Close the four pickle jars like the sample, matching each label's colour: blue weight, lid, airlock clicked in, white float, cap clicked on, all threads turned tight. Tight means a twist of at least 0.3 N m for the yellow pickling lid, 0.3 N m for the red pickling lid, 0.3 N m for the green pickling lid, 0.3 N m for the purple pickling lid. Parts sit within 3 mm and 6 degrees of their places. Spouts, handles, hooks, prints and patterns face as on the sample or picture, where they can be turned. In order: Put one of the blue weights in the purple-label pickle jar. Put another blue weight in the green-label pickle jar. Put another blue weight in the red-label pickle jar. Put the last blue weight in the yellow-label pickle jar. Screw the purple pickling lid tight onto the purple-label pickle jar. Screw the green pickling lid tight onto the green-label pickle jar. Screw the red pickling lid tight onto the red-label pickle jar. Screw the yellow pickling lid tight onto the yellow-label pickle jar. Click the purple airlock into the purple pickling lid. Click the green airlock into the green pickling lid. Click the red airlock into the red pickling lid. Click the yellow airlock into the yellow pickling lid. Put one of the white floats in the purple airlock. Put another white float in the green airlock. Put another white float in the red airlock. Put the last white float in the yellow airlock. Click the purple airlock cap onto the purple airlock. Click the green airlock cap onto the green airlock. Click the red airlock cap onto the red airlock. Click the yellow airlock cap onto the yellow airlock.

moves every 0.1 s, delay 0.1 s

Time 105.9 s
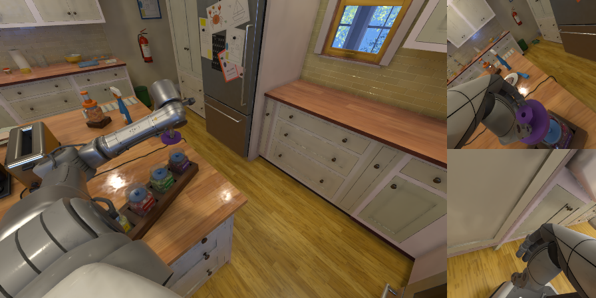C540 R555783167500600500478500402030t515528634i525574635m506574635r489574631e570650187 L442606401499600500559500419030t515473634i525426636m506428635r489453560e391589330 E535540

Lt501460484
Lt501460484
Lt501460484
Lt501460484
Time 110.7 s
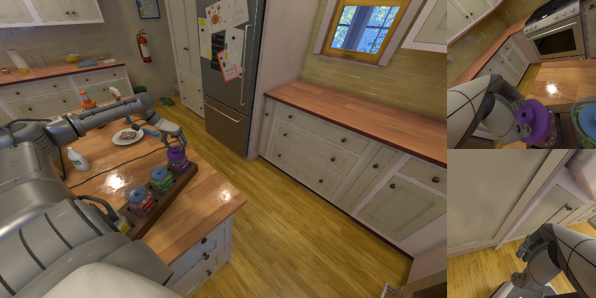C540 R556783167500600500478500402030t515528634i525574635m506574635r489574631e571650186 L444629402501600500400501506030t515473634i526426636m508428635r489453560e381567327 E535540

L501499497500554501500t499460484
L500499497500553501500t499460484
L501499497500553502500t499460484e541498533
L501499498500545502500t499460484e532485526
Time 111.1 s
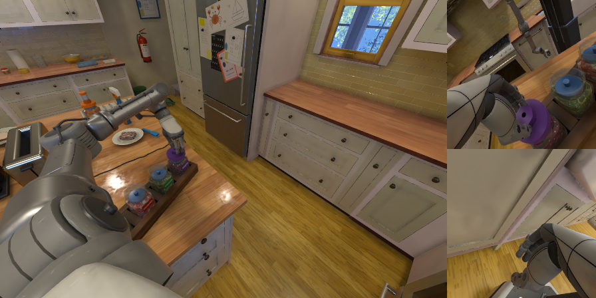C540 R556783167500600500478500403030t515528634i525574635m506574635r489574631e570650187 L444629401502600500431501572030t515474634i526427636m508428635r489453560e397575340 E535540

L499498498500526502500t499460484
L499498498500509501500t499460484
Lt499460484
Lt499460484
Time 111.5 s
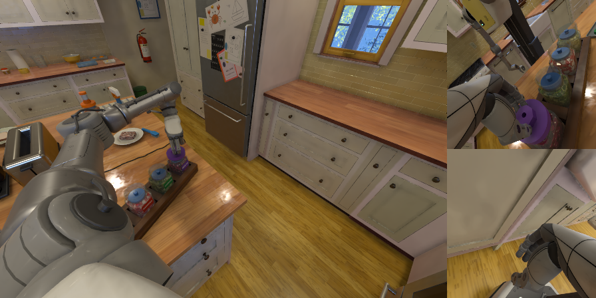C540 R555783167500600500478500403030t515528634i525574635m506574635r489574631e570650186 L444629401501600500459501591030t515474634i526427636m508428635r489453560e405571347 E535540

Lt499475492i498515495m499510496
L500498498501501501500t500496499i500503499m500502499e501494502
Lt500501500i500499500m500499500e501493502
L499497499500501501500
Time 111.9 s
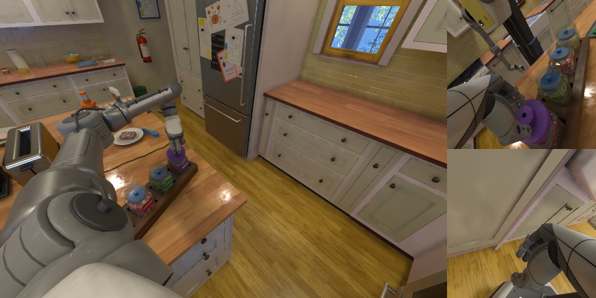C540 R555783167500600500478500402030t515528634i525574635m506574635r489574631e570650186 L444629401500600500460500592032t514475634i526426635m507428635r489453560e405570347 E535540

Li499499500m500499500
L499497499500499500500t500500499m500499500
L499497498500491500500t500503500i500497500m500497500e495494498
L499498498501471500500t499507500i500493500m500493500r500502504
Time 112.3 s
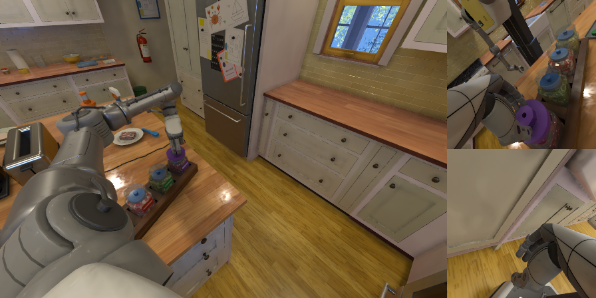C540 R555783167500600500478500403030t515528634i525574635m506574635r489574631e570650187 L444629401500600500459500591036t514476634i526424636m507425636r489453560e405569348 E535540

L499499498501453500500t499507500i500490499m500490499r500503507
L499498498501445500500t499504500i500494500m500493500r500503508
L499497498500444499500t500501500i500499500r500501507
L499497499501444499500m499500500
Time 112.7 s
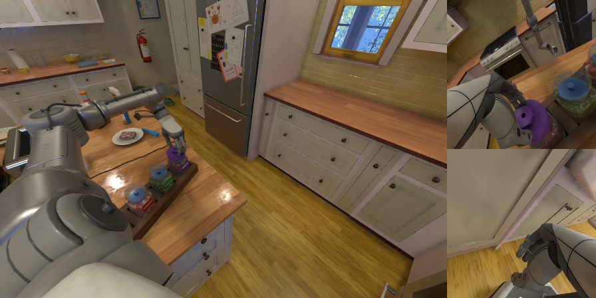C540 R556783167500600500478500402030t515528634i525574635m506574635r489574631e570650186 L444629401498600500413499549052t513483634i526415635m507416635r489456567e394563340 E535540

L500498499501444499500r500500503
L500498498501445499500
L500498498501450499500
L500499498502461499500
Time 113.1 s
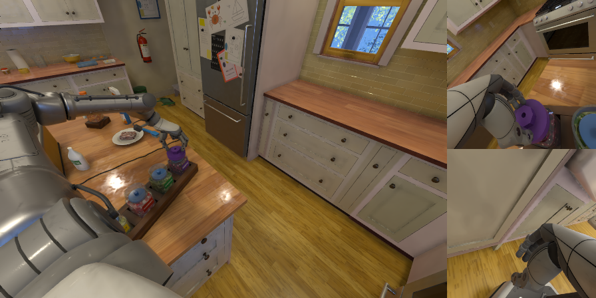C540 R556783168500600500478500403030t515528634i525574635m506574635r489574631e570650187 L443629402498600499403498474050t513483634i526416636m506416635r489456571e382546329 E535540

L501499498502470499500
L500499499501475500500
L500499499501476500500
L501498498501476499500
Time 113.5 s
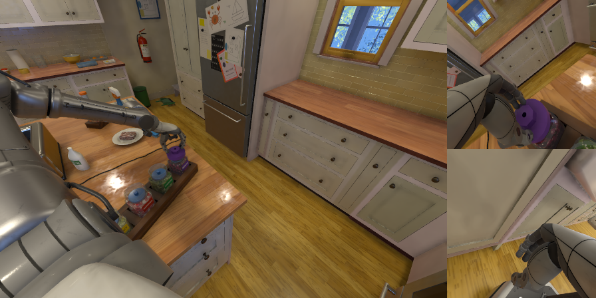C540 R556783168500600500478500403030t515528634i525574635m506574635r489574631e570650187 L443629402498600499423498436050t513483634i526416636m506416635r489456571e382534325 E535540

L502498496501476499500
L502499496501475499500
L502500497501474500500
L501499499501471500500e495515499
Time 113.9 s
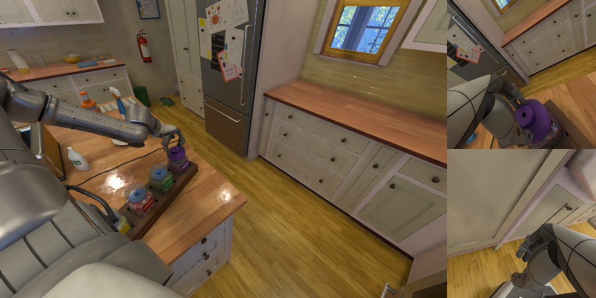C540 R556783168500600500478500402030t515528634i525574635m506574635r489574631e570650187 L443629401499600499450499414050t513483634i526416636m506416635r489456571e381531323 E535540

L501498500501461500500
L500499499501450499500
L501498498501445500500
L501499497500451500500
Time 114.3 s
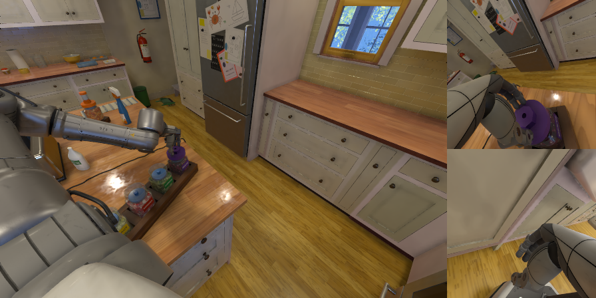C540 R556783168500600500478500402030t515528634i525574635m506574635r489574631e571650187 L443628402500600500506500400050t513483634i526416636m506416635r489456571e379542324 E535540

L503499497500471501500
hold
hold
hold
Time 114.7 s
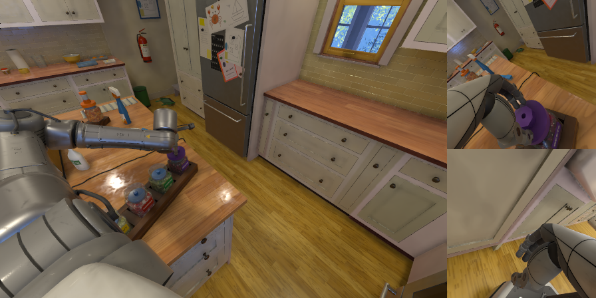C540 R555783167500600500478500403030t515528634i525574635m506574635r489574631e570650186 L443628401500600500541500409050t513483634i526416636m506416635r489456571e381558328 E535540

hold
L500501499500499500500i500501500
L500502500t501496500i500505500m500504500
Lt501495500m500505500
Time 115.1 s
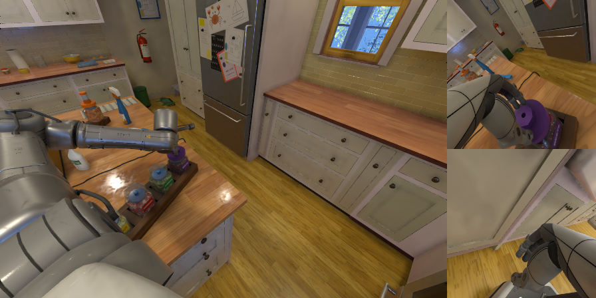C540 R556783168500600500478500403030t515528634i525574635m506574635r489574631e571650186 L443629401500600500541500409050t513483634i526417636m506416635r489456571e381559328 E535540

Li500506500
Lt501496500i500506500m500505500
Lt501497500i500506500m500505500
Lt501497500i500506500m500505500
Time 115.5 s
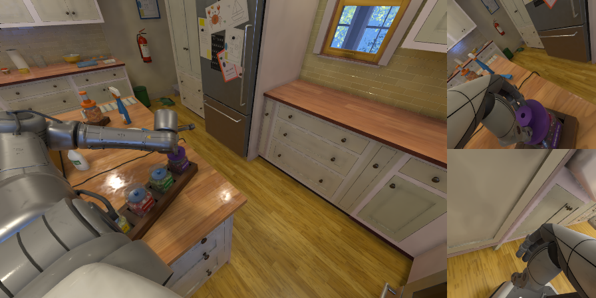C540 R556783168500600500478500402030t515528634i525574635m506574635r489574631e571650186 L443629401500600500541500409038t514477634i526424636m506423635r489456571e381559328 E535540

Lt501497500i500501499m500505500
L500499498t500501500m500505500
L500499498500503500500t500492499i499506499m500503499r500500499
L500499498499519500500t502477494i498514497m500509496r500500497e492475492
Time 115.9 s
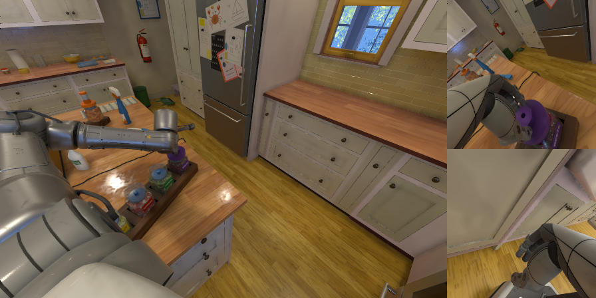C540 R556783168500600500478500403030t515528634i525574635m506574635r489574631e571650186 L443629401500600500541500409035t514477634i526425635m506426636r489456571e381559328 E535540

L500500499500537500500t503467490i497519495m500514494
L500499498500547499500t503469490r500500497
L499499498500549499500t503466488i497519494m500514494r500500497
L500499498500546499500t504463486i497522493m499516493r500500497
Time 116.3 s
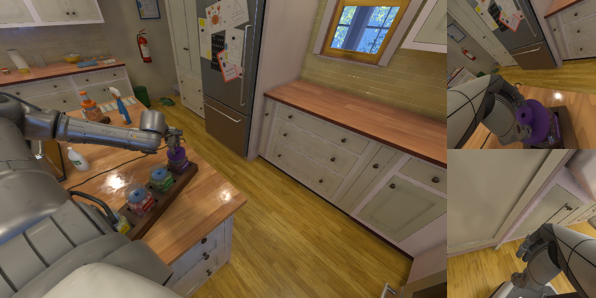C540 R556783168500600500478500403030t515528634i525574635m506574635r489574631e570650187 L443629402500600499492499400031t515474634i526427635m507428635r489456568e379546324 E535540

L500500498500542500500t504461484i497523492m499517492r500500497
L500499499500537500500t504461484r500499497
L499499499500531499500t504462485m500517493r500499497
L499499499500526499500t504462485r500499497
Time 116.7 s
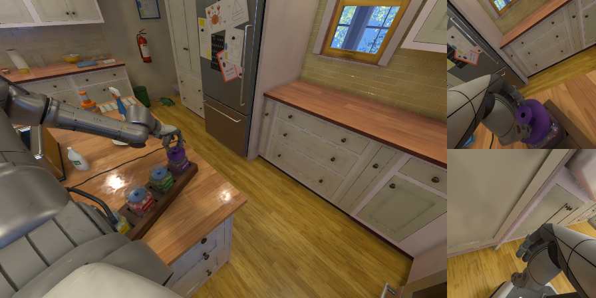C540 R556783168500600500478500403030t515528634i525574635m506574635r489574631e570650187 L443630402499600500440499420030t515473634i526426635m506428634r489456564e381534323 E535540

L499499499500524500500t503462485r500499497
L500500499500526501500t503462485
L500500499500530501500t503462485r500499499e502519509
L500499499500534500500t503462485
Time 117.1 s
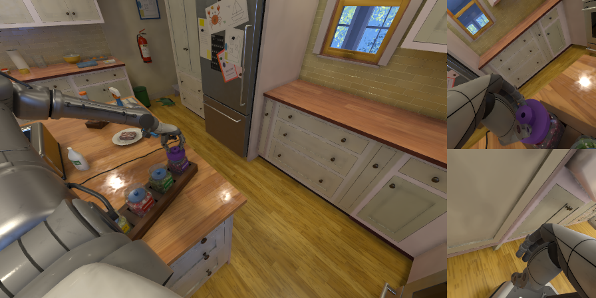C540 R555783168500600500478500403030t515528634i525574635m506574635r489574631e570650187 L443630402500600500415500447030t515473634i526426635m506428634r489454561e381535325 E535540

L501499499499539500500t503462485
L500499499499545500500t503462485
L500499499500549500500t503462485e516548524
L501499499500550500500t503462485
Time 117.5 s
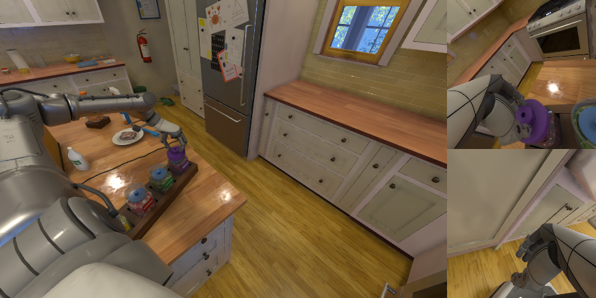C540 R556783168500600500478500402030t515528634i525574635m506574635r489574631e570650187 L443630402501600500400501501030t515473634i526426636m506428635r489454560e383548330 E535540

L501499499500550501500t503462485
L500499499500550501500t503462485
L500499498500550501500t503462485
L500499498500549502500t502462485e538517527
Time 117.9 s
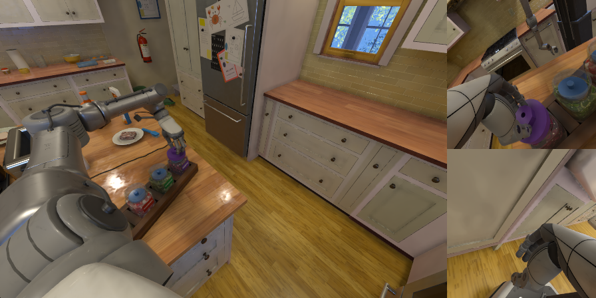C540 R556783168500600500478500403030t515528634i525574635m506574635r489574631e570650187 L444630402501600500424501565030t515473634i526426636m506428635r489454560e394564341 E535540

L500499499499537502500t502462485
L500498499499519502500t502462485
Lt502462485
Lt502462484
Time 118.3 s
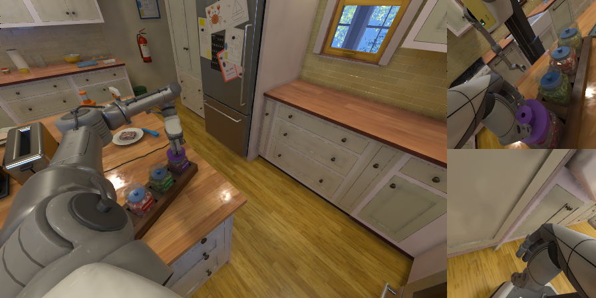C540 R555783167500600500478500402030t515528634i525574635m506574635r489574631e570650186 L444630402501600499458501591030t515473634i526426636m506428635r489454561e404568348 E535540

Lt502464486i497522493m500516493
Lt500482495i499511497m500508497
L500498499500502500500t500501500i500501500m500501500e502496501
Li500499500m500499500e502496501
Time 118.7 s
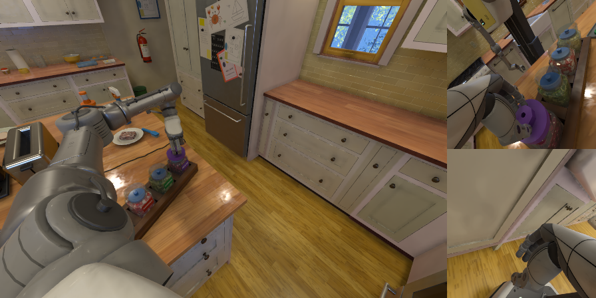C540 R556783167500600500478500402030t515528634i525574635m506574635r489574631e570650186 L444630402500600499458501591031t515474634i526426636m506427635r489454560e405568348 E535540

hold
L500498499t500500499i499500500m500499500
L500497499500498500500t500501500i499499500e501494502
L500497498501484501500t499505500i499495500m500495500r500500501
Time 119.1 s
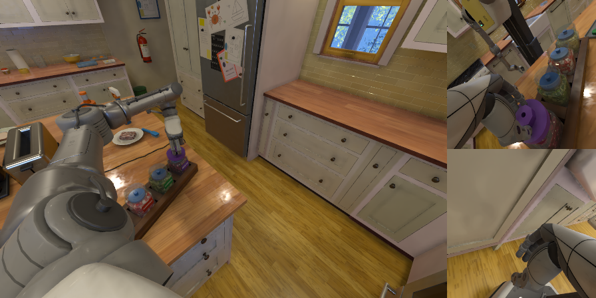C540 R555783167500600500478500403030t515528634i525574635m506574635r489574631e570650186 L444630402500600499459501591035t514476633i526424636m506425635r489454560e405567348 E535540

L499497498501464501500t499507500i500491499m500491500r500502505
L498498498500450500500t499506500i500492499m501491500r500501506
L498498498500444499500i500497499m501495500r500501506
L499498498501444499500m501499500r500501506
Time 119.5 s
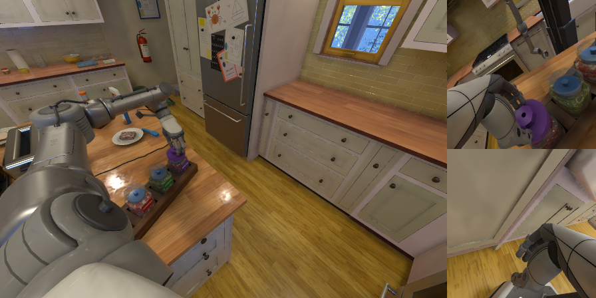C540 R555783167500600500478500402030t515528634i525574635m506574635r489574631e570650186 L443629402499600499420500559051t513482633i526415635m506416635r489455566e397562343 E535540

L500498498501444499500t500500501i500501500
L501498498501444499500r500501503
L500499498501445500500
L500499498501453500500t500499500
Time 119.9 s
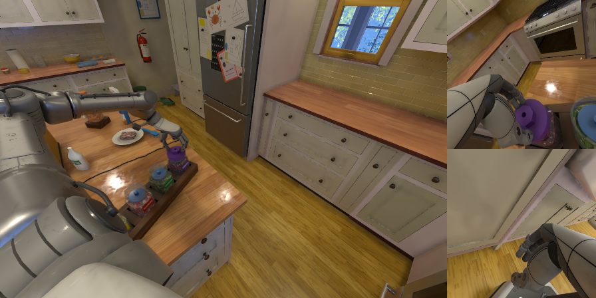C540 R556783168500600500478500402030t515528634i525574635m506574635r489574631e570650187 L443629402499600499401499485051t513483634i526416635m507416635r489457571e384547331 E535540

L500498498501464499500
L500499498501472499500
L500499498501476499500
L501499497501477499500
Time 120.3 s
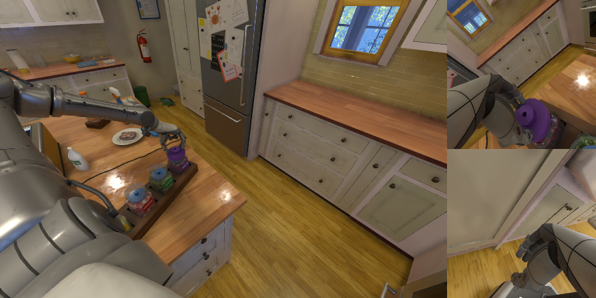C540 R556783168500600500478500403030t515528634i525574635m506574635r489574631e570650187 L442629402499600499420498440050t513482634i526416635m507416635r489457571e382534326 E535540

L502498497501476499500
L502499496501476500500
L502499497501475500500
L501499498501474499500
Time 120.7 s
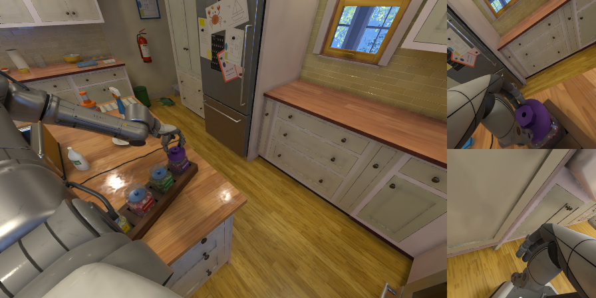C540 R556783168500600500478500402030t515528634i525574635m506574635r489574631e570650187 L443629402499600499445498417050t513482634i526416635m507416635r489457571e382531324 E535540

L501499499501469499500
L501499499501458500500
L501498499500449500500
L501498498500445500500e506549518
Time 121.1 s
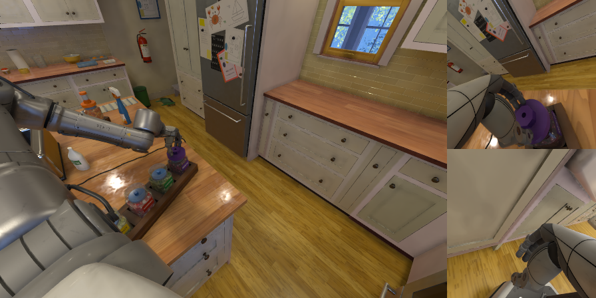C540 R556783168500600500478500403030t515528634i525574635m506574635r489574631e570650187 L443629402500600500492500400050t513482634i526416635m507416635r489457571e381536324 E535540

L502499498500454501500
L502499498500475501500
hold
hold
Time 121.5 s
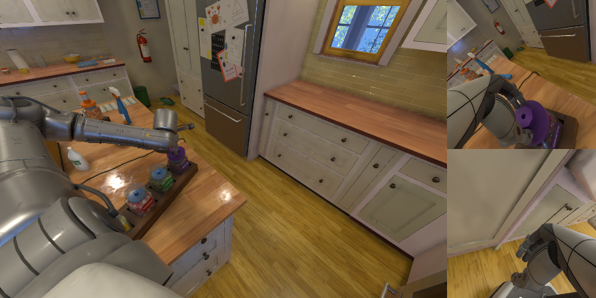C540 R555783167500600500478500402030t515528634i525574635m506574635r489574631e570650186 L443629401501600500543500410050t513482634i526416635m507416635r489457571e382551330 E535540

hold
hold
L501500498500500501500t500499500i500501500m500501500
L502501498t501495500i500504500m500505500
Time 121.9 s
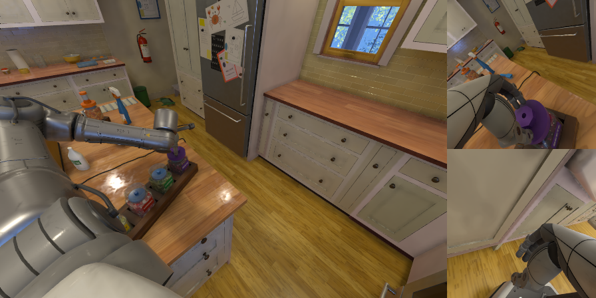C540 R556783168500600500478500403030t515528634i525574635m506574635r489574631e570650187 L443629402500600500542500409050t513482634i526416635m507416635r489457571e383551330 E535540

L501501498
L500500498500501500500t501495500i500504500m500505500
L500499498t501496500i500504500m500505500
Lt501496500i500504500m500505500
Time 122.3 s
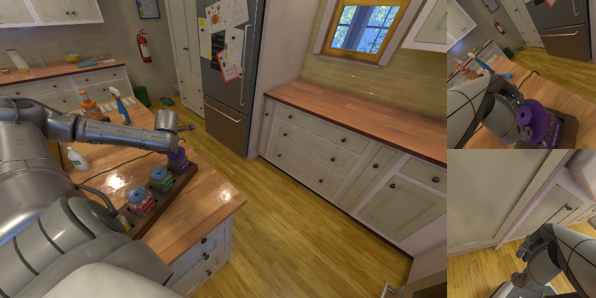C540 R556783168500600500478500403030t515528634i525574635m506574635r489574631e570650186 L443630401500600500542500409040t514477634i526420635m507422635r489457571e383552330 E535540

Lt501496500i500504500m500505500
Lt500501500i500504501m500500499
Lt500498499i500499500m500501499
L501499498500503500500t501483496i499506499m500508498r500500499
L500499498500519500500t503468490i498513496m499515495r500500497
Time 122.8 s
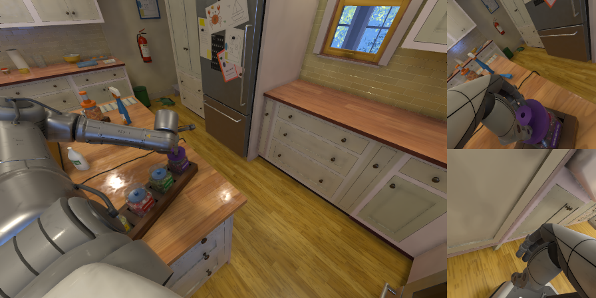C540 R556783168500600500478500403030t515528634i525574635m506574635r489574631e570650186 L443630401500600500542500409035t514475634i526423636m507424635r489457571e383552330 E535540

L500499499500536500500t503470490i498514496m499515495
L500499499500546500500t503469489i499514496m500516494r500500497
L500499499500548499500t503465487i499516495m500517493r500500497
L500499499500546499500t504462485i498518495m500519493r500500497
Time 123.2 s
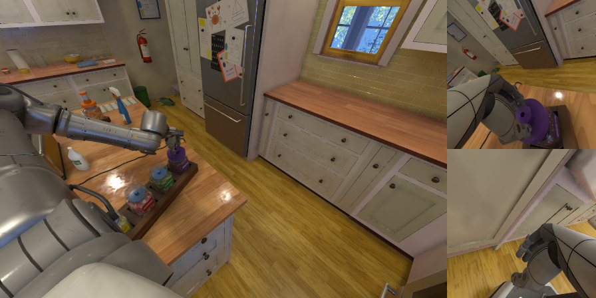C540 R556783168500600500478500403030t515528634i525574635m506574635r489574631e571650187 L443630402499600500493499400031t515472634i526424635m506425635r489457568e381541326 E535540

L501499499499543499500t504461484i497519494m499520492r500500497
L501499499500537499500t504461484r500499497
L501499500500530499500t504461484r500499497
L500499500500525500500t504461483m500519492r500499497
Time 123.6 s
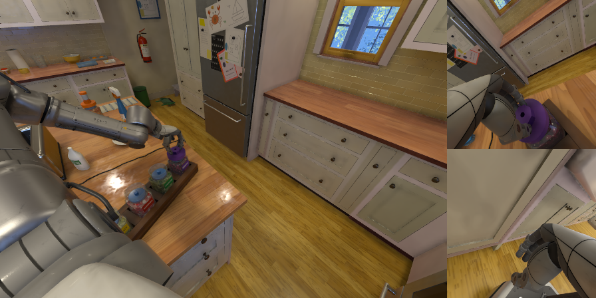C540 R556783168500600500478500403030t515528634i525574635m506574635r489574631e571650187 L443630401499600500440499420031t515472634i525425635m506426635r489456564e382532324 E535540

L500499500500523500500t504461483r500499498
L500499499500524500500t504461483
L501499499500527500500t503461484r500498499
L502499499499530500500t503462484
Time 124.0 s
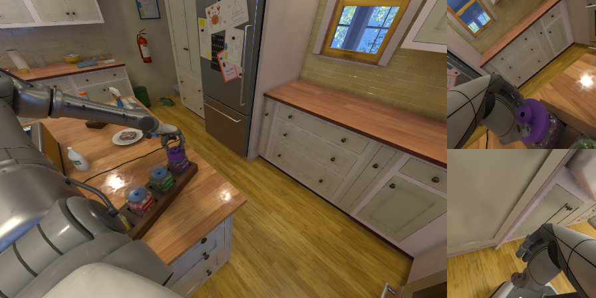C540 R555783168500600500478500403030t515528634i525574635m506574635r489574631e570650187 L443630402499600500417500444031t515472634i525424635m506426635r489455561e382533326 E535540

L502499499499534500500t503461484
L502499499499541500500t503461484
L502499498499546500500t503461484
L502499498499549500500t503461484
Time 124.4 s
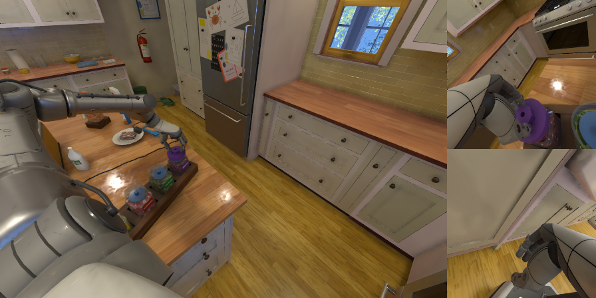C540 R556783168500600500478500402030t515528634i525574635m506574635r489574631e571650187 L443630402499600501400499492031t515472634i525424635m506426635r489453560e384543330 E535540

L502499498499549500500t503461484
L502499498499549501500t502461484
L503499498499546501500t502461484
L503498498499538501500t502462484e530516522
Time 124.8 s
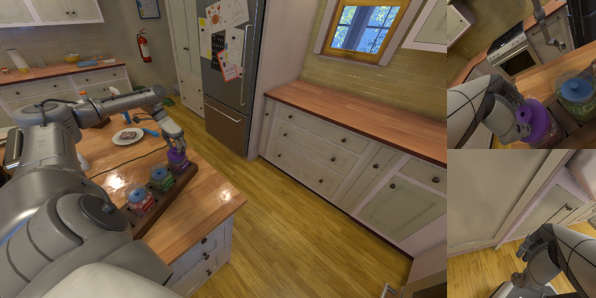C540 R556783167500600500478500403030t515528634i525574635m506574635r489574631e571650186 L444630402500600501418500557031t515472634i525424635m506426635r489453560e392560339 E535540

L502498497499530501500t502461484
L502498497499525501500t502461484
L502498497499520501500t502461484m501518493
L502498497499514501500t502461484
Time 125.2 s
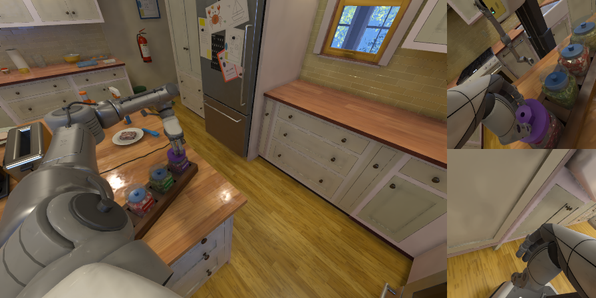C540 R556783167500600500478500403030t515528634i525574635m506574635r489574631e570650187 L444631402500600500446500584031t515472634i525424635m505426635r489453560e402565346 E535540

L501498497499509501500t502462484
L501498497499507501500t501462484
L501498497500507501500t501462484
L500498497500507501500t501462484i499520494
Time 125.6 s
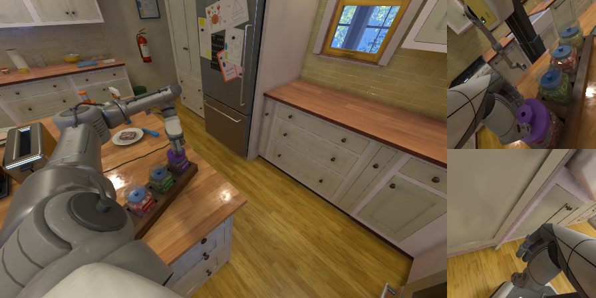C540 R556783167500600500478500402030t515528634i525574635m506574635r489574631e570650186 L444631402500600500456500590030t515472634i525424635m506427635r489453560e404566348 E535540

L500498496500506501500t501462484
Lt501462484
L500498497499503501500t501462484
Lt501462484
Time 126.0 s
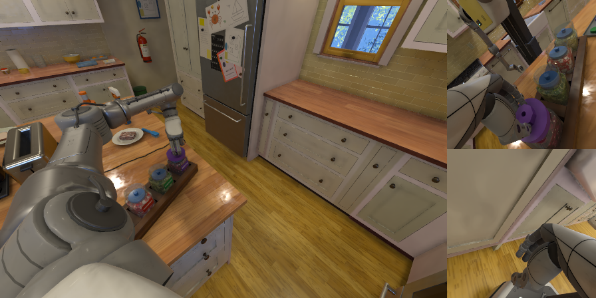C540 R556783167500600500478500402030t515528634i525574635m506574635r489574631e570650186 L444631402500600500461500592030t515472634i526424635m506427635r489453560e405567348 E535540

Lt501462484
L500498496500503501500t501462484
L500498496500505501500t501462484
L500498497500507501500t501461484
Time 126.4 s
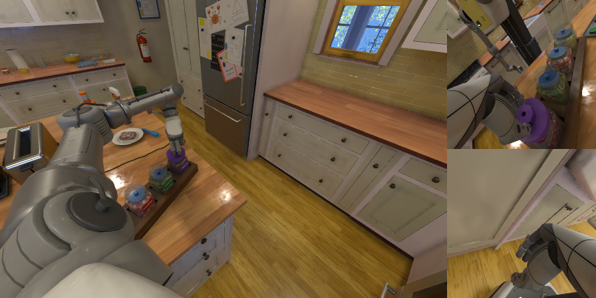C540 R556783167500600500478500402030t515528634i525574635m506574635r489574631e570650186 L444631402500600500462500592030t515472634i526424635m506427635r489453560e406567348 E535540

L500498497500508501500t501461484e506498504
L499498496500508501500t500462484
Lt500462484
Lt500461484m500516494
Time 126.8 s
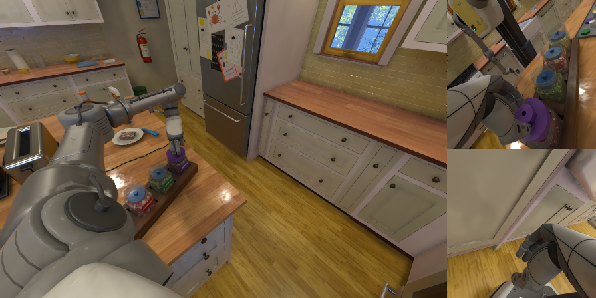C540 R555783167500600500478500403030t515528634i525574635m506574635r489574631e570650186 L444630402500600500468500595030t515472634i526424635m506428635r489453560e406566349 E535540

Lt500461484
Lt500461484
Lt499476492i499513497m500510496
L499497496499504501500t500496499i500502499m500502499e504497502
L499497497499505501500t500501500i500499500m500499500e506495504
L499497497
